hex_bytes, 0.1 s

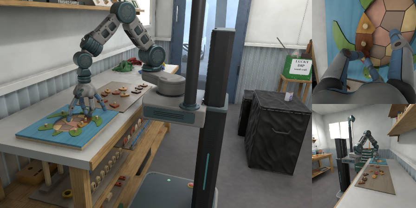R -320 465 1039, 1 100 -1, -71 1 70, 7, tips 0 -14 156, 97 0 156, 0 12 156, -97 0 156. Base. Camera 1309, 1 36 93, 100 -3 0

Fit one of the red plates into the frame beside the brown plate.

800800800800800800F838007838368008008008008B585B800800800800800800
